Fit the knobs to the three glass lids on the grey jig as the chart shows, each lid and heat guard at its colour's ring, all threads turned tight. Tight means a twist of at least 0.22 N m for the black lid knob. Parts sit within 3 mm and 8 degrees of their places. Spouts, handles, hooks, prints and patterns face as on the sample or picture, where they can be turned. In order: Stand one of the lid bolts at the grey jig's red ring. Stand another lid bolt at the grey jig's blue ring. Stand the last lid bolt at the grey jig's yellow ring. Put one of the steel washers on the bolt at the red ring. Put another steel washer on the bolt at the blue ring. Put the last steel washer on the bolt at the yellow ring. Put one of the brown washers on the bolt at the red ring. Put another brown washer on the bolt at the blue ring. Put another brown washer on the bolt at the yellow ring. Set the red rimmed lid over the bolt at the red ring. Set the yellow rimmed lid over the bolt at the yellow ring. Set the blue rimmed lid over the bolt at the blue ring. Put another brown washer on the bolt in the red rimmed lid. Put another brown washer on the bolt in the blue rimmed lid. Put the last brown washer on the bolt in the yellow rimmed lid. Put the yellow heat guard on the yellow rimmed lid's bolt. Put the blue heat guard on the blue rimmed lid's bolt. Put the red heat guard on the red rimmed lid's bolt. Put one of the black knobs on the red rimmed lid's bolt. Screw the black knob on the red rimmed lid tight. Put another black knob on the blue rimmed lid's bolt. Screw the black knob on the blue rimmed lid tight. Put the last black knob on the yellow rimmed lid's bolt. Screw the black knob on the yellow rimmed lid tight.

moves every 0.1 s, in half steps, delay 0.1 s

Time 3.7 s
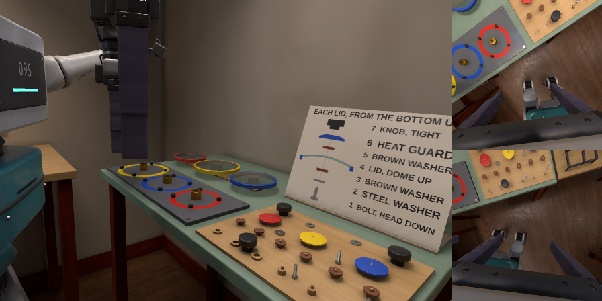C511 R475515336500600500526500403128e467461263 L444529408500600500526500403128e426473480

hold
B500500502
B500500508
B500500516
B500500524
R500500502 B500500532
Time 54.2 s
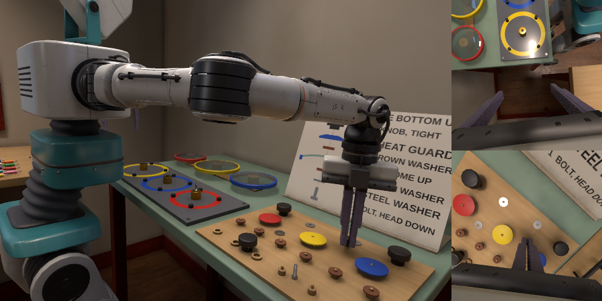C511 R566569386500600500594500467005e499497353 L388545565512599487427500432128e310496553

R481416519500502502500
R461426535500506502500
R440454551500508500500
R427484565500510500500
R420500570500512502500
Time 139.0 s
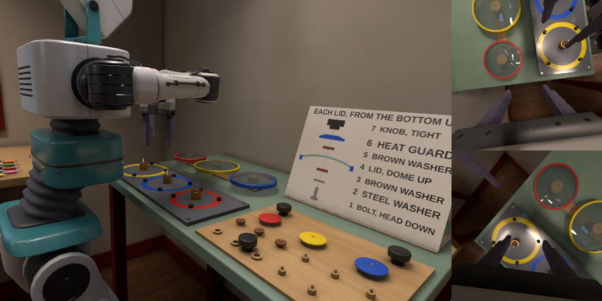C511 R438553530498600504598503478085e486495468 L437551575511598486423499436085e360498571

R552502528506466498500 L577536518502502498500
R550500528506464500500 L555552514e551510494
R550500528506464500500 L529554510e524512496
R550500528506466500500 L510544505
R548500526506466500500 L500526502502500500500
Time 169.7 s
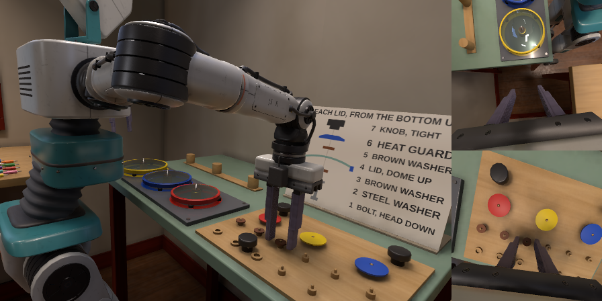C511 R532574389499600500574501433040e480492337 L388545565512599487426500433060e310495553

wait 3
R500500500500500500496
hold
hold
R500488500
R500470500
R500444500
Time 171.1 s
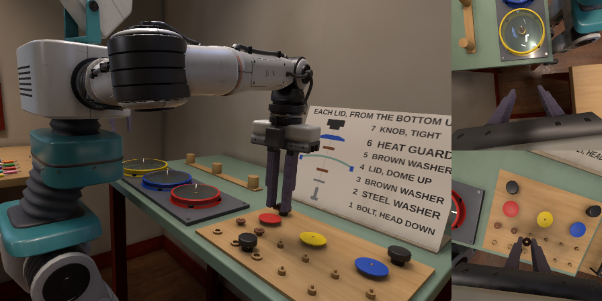C511 R528552394501600500575500434023e480493338 L388545565512599487426500433060e310495553

R436500581500494502500
R436504581500492502500
R435504583502492502500
R435502583502494502500
R434502581502494502500
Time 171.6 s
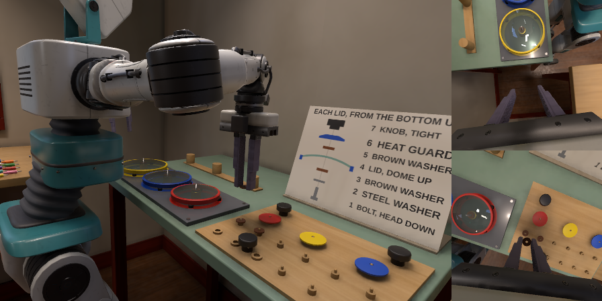C511 R510552417500600500579500439023e493495347 L388545565512599487426500433060e310495553

R436504581502494500500
R435504583502494500500
R435502583500494502500e567508593 Le498500500
R438502581500494502500
R440502578502494500500
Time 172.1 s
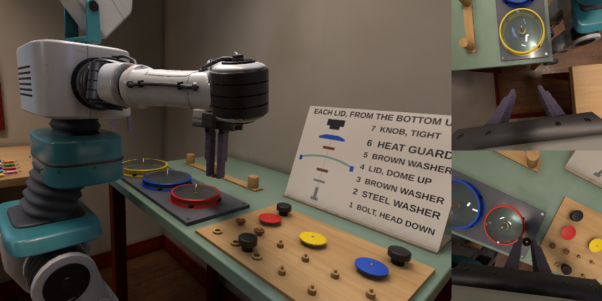C511 R492553439500600499583500444023e511498371 L388545565512599487426500433060e310495553

R451502560502494500500
R465502543
R482500523502498502500
hold
R500500500
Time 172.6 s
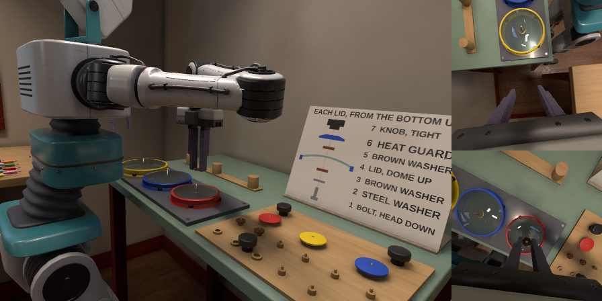C511 R483553452500600500585500447023e516499385 L388545565512599487426500433060e310495553

hold
hold
hold
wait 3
R498518496
R494536494
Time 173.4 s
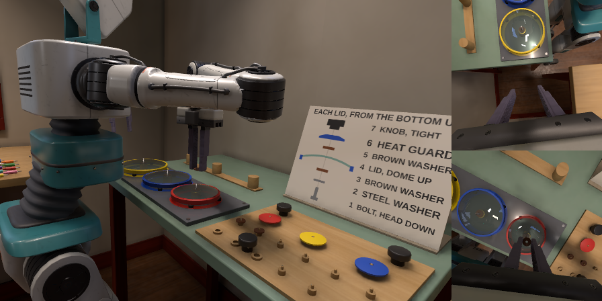C511 R483555451499600500585501447023e516499385 L388545565512598487426500433060e310495553

R494544494
R498540498
R500530500
R500518500
R500516498
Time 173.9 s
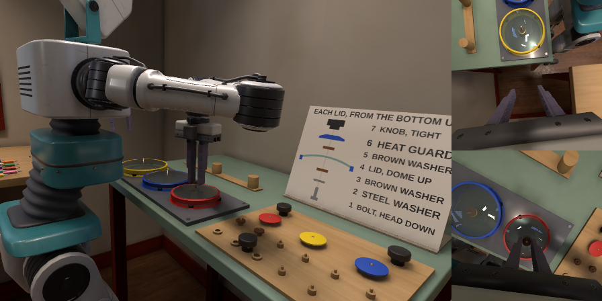C511 R482564450499600500585501447023e515503383 L388545565512599487426500433060e310495553

R500518498
R500512500
hold
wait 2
R500500500500500500513
hold
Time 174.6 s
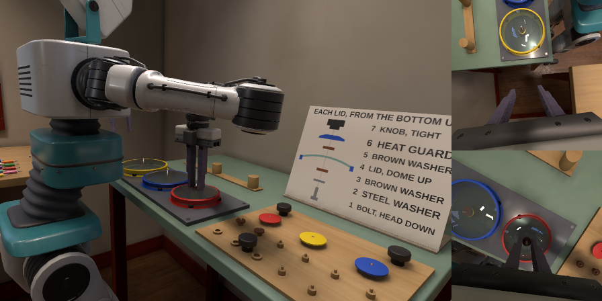C511 R482566450500600500585501447023e515504383 L388545565512599487426500433060e310495553

hold
hold
hold
hold
R500488500
R500468500
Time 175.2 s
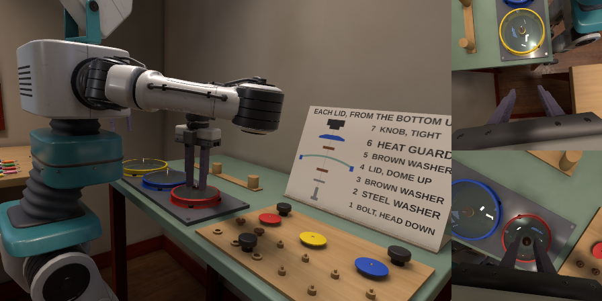C511 R482566450499600500585501447036e515504383 L388545565512599487426500433060e310495553

R509448491500502500504
R524436472
R540446449500504500500
R555474432500508500500
R564494421498508500500
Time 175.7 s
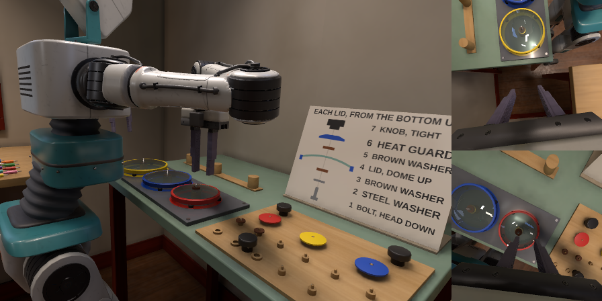C511 R490553440500600501583501444040e510498368 L388545565512598487426500433060e310495553

R567500417498508500500
R567500417498508500500
R566500419498508500500
R566500419500508498500
R568500419500508498500e442494449
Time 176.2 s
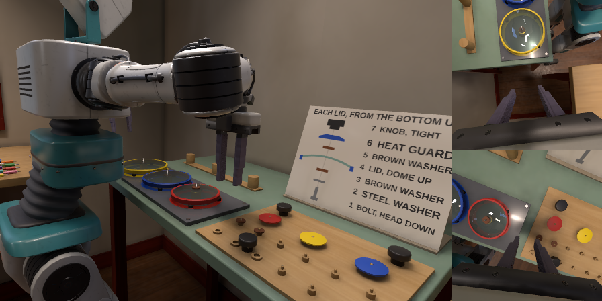C511 R507553420499600501579501438040e495495348 L388545565512598487426500433060e310495553

R566504419498508498500
R564510423498508500500
R547528439498506500500
R524550470
R509554491
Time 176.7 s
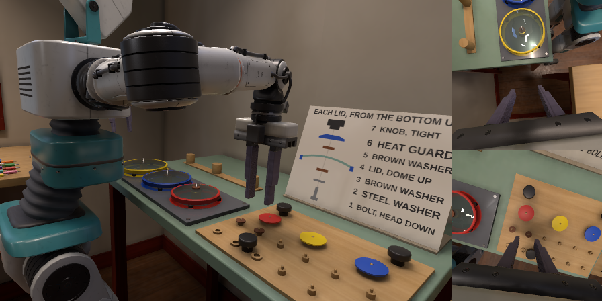C511 R522557401499600500574501433040e482493338 L388545565512598487426500433060e310495553

R502536498
R500516500
hold
hold
R500500502
hold
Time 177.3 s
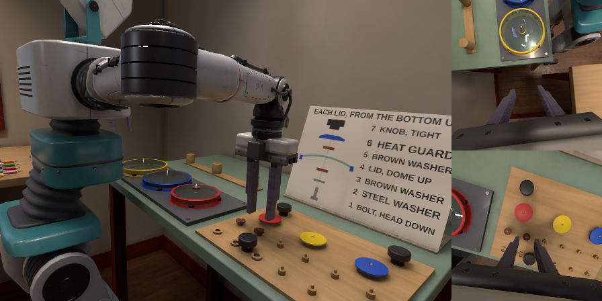C511 R523564400500600500574500433040e481492338 L388545565512599487426500433060e310495553

hold
R500512500
R500526502
R500536502
R500538502
R500530500
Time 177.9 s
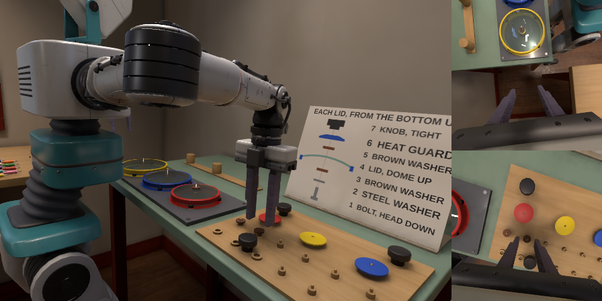C511 R523569401499600500574500433040e482492339 L388545565512599487426500433060e310495553

R500520500
hold
R500502500
hold
R500500500500500500480
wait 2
